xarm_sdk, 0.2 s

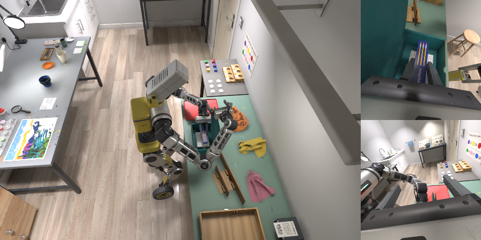R 411 -90 387, -6 98 -19, 100 6 -4, 110. L 347 -103 104, -12 -75 -65, -99 16 0, 31. Base. Camera -22 -977 1458, 13 60 -79, 97 -23 -1
right.set_servo_cartesian([411.2, -90.0, 387.5, -167.5, -78.9, 80.9])
right.set_gripper_position(850)
left.set_servo_cartesian([346.8, -103.0, 103.8, 179.8, -49.7, -99.0])
left.set_gripper_position(239)
base.move(0.0, 0.0, 0.0)

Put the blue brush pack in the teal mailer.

right.set_servo_cartesian([411.1, -89.9, 387.4, -167.5, -79.0, 81.0])
left.set_servo_cartesian([344.7, -113.7, 70.8, 179.8, -49.8, -98.8])
left.set_gripper_position(166)
base.move(0.1, 0.0, 0.0)
